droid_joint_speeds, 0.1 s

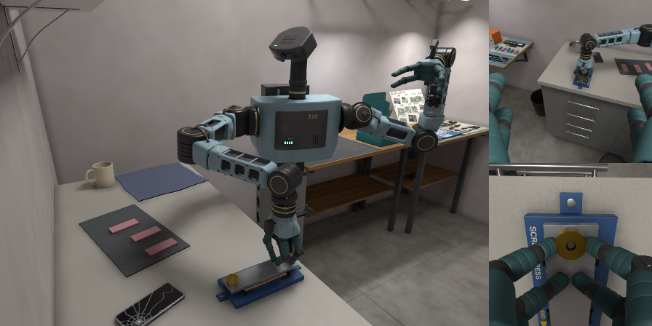R joints 88 40 -94 88 -91 84 -152, 523 -182 921, 0 0 -100, 94 35 0, 20, tips 18 -18 131, 19 19 131, -19 9 128, -19 -9 128. L joints 22 64 56 121 -50 96 -88, 290 301 1330, 55 -78 -29, -81 -58 4, 112, tips 19 66 131, 19 -66 131, -19 -66 131, -19 66 131. Torso joints 692. Base. Camera 1184 -394 1440, -92 16 -35, 17 98 -1

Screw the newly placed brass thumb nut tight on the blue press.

[-0.04, 0.09, 0.04, 0.21, -0.05, 0.03, 2.33, 0.96, 0.009, -0.012, 0.016, 0.000, 0.019, 0.027, 0.000, 0.032, 0.044, 0.000, -0.034, 0.033, 0.00, 0.00, 0.00, 0.00, 0.00, 0.00, 0.00, 0.00, 0.000, 0.000, 0.000, 0.000, 0.000, 0.000, 0.000, 0.000, 0.000, 0.000, 0.000, 0.000, 0.000, 0.000, 0.000, 0.00]
